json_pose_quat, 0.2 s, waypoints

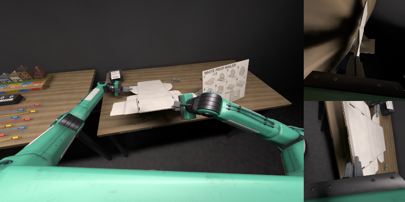R 479 -106 204, 49 42 -77, 79 16 59, 2. L 742 190 77, 11 -98 -18, 30 -14 94, 2. Base. Camera 134 3 661, 65 2 -76, 3 -100 0
{"right": {"position": [0.479, -0.106, 0.204], "rotation": [0.078, 0.554, 0.758, 0.334], "gripper": 0.002}, "left": {"position": [0.742, 0.190, 0.077], "rotation": [0.637, 0.754, 0.154, -0.057], "gripper": 0.002}, "base": [0.000, 0.000, 0.000]}

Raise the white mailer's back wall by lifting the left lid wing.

{"right": {"position": [0.466, -0.108, 0.153], "rotation": [0.095, 0.546, 0.754, 0.352], "gripper": 0.000}, "left": {"position": [0.741, 0.187, 0.083], "rotation": [0.638, 0.765, 0.065, 0.051], "gripper": 0.000}}
